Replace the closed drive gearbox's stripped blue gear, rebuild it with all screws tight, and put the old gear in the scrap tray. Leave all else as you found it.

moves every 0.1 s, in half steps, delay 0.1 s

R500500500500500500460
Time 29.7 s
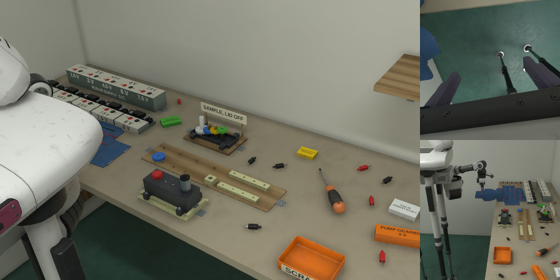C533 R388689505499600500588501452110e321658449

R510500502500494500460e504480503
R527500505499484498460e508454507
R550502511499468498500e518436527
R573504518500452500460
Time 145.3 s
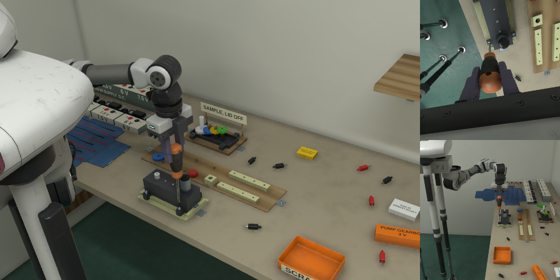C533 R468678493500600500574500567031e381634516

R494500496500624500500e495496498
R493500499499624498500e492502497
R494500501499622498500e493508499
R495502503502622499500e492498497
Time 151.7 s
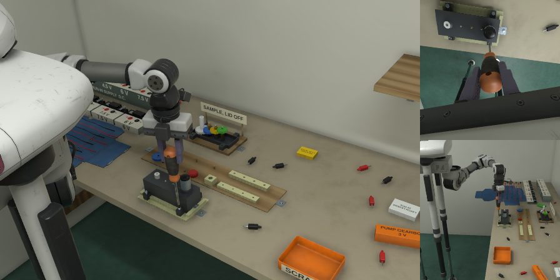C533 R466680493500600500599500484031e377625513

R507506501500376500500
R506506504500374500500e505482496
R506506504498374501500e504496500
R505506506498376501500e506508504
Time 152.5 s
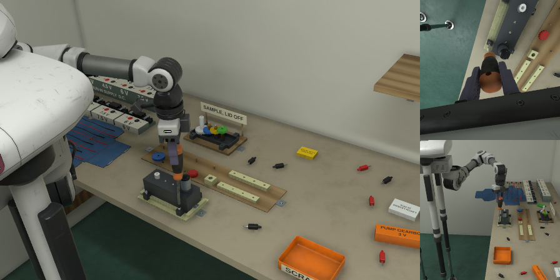C533 R468680494500600500494500600031e379617511

R498506505498376501500e496506500
R495506504500376500500e494500496
R495506503500376500500e493506499
R495506503500374500500e493504499
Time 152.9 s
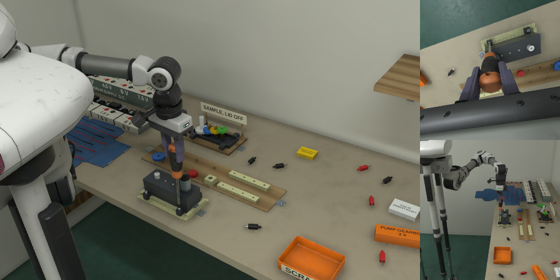C533 R467680496500600500412500548031e377617510

R495506503498374501500e493506499
R496506500498376501500e494500496
R495504498500376500500e493494495
R496504495500384500500e494508501
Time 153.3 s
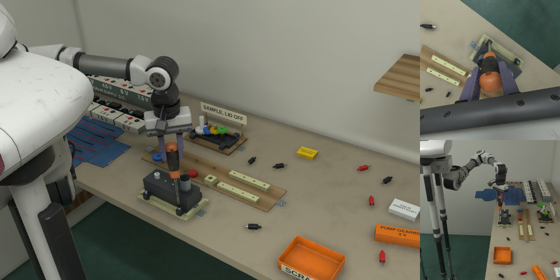C533 R466680496500600500404500472031e376617509

R496504497500424500500
R500504500500470500500e499510503
hold
hold
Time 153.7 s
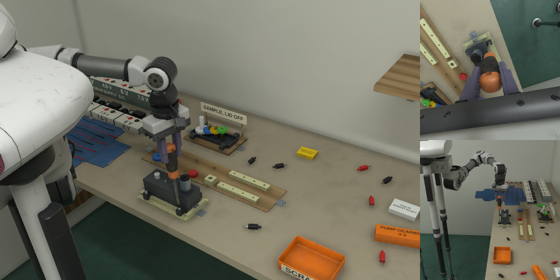C533 R465680495500600500426500433031e376618509

R503492501500550500500
R505482502499600498500
R506486504499622498500
R505496502501622497500
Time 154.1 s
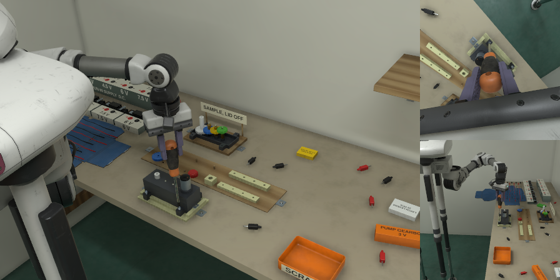C533 R466678496500600499404500473031e376621511

R506502499502622499500e516550519
R508502498502624499500
R505500497500624500500
R505500496499622498500e506510504
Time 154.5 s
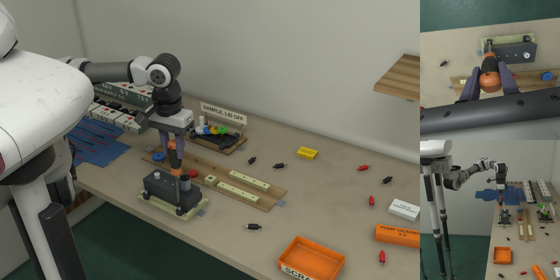C533 R468678496500600500419500558031e379631515

R504500494499622498500
R502500495499624498500e504498500
R502500495500624500500e503494501
R499498494502624499500e503500501
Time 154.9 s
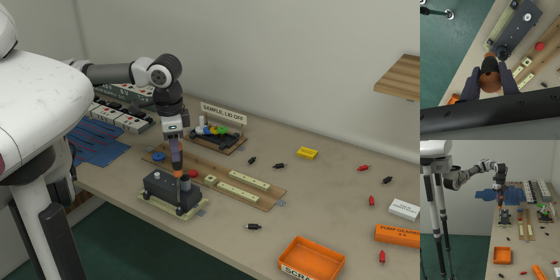C533 R468678495500600500494500600031e381634515

R496498493501624497500e499500498
R496500493499622498500e500506500
R496500495500622500500e496492497
R496500495500624500500e500502500
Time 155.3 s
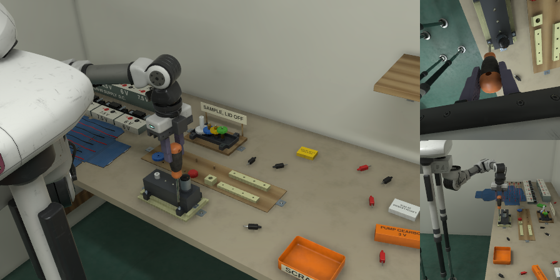C533 R468678493500600500574500567031e380634515

R493500499500624500500e492496497
R493500499499624498500e492502497
R494502501499622498500e492502497
R494502501502624499500e490500498
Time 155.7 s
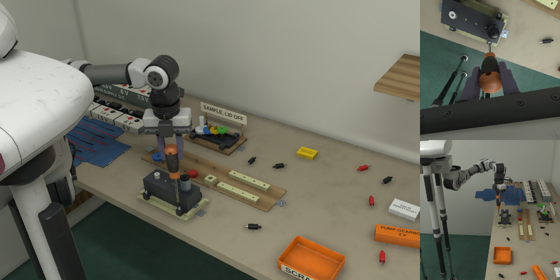C533 R466678493500600500599500483031e379633515

R495504503502624499500e496508500
R495504504500614500500e496496497
R499508503500564500500
R500510500500504500500e496484495
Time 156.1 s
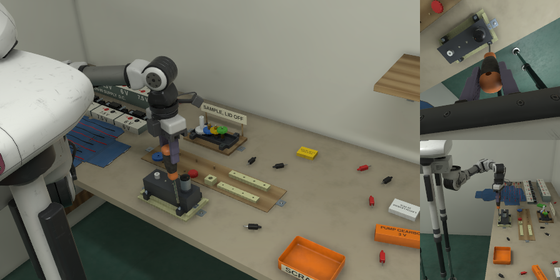C533 R465679493500600500555500416031e378634515

R501508497500452500500e496482495
R503506496500416500500e496470493
R505506497500394500500
R505506497501382502500e503464492
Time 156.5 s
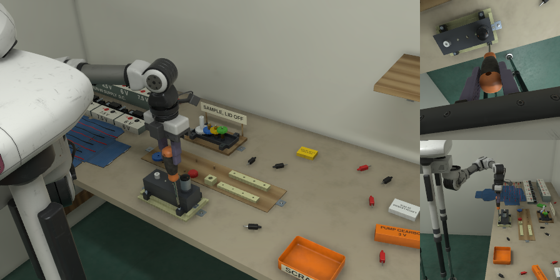C533 R466680493500600500583500444031e377630514

R506506499499376503500e505474496
R507506501500376500500
R507506501500376500500
R506506504500376500500e503464488
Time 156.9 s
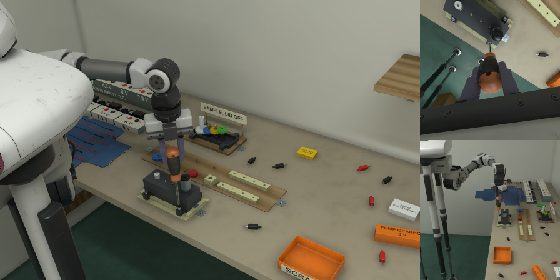C533 R467680493500600500596500529031e378622512

R504506505498376501500e503490496
R505506506498376501500e503500501
R503506505498374501500e504506503
R503506505501374502500e501502502
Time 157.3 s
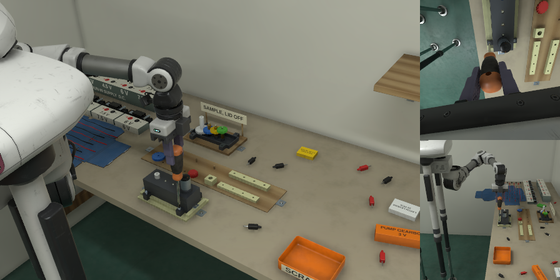C533 R468680494500600500538500593031e379617511

R501506506500376500500e498506501
R499506507500376500500e493502499
R496506506500376500500e494508501
R495506504500376500500
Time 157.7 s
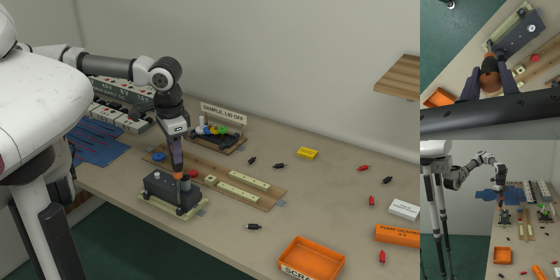C533 R468680495500600500451500587031e379618510

R495506504500376500500e495504498
R495506503500374500500e494500496
R495506503498374501500e494510501
R494506501500376500500e494500496
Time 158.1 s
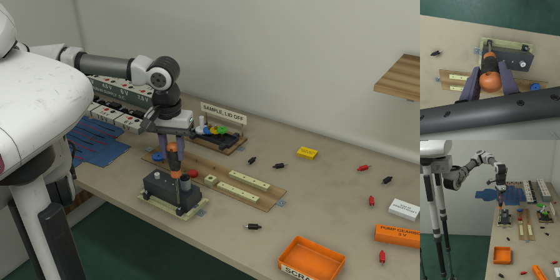C533 R467680496500600500401500516031e377617510

R495506498500376500500e495494494
R495504498500384500500e493506499
R496504497500426500500e498518505
R500504500500470500500
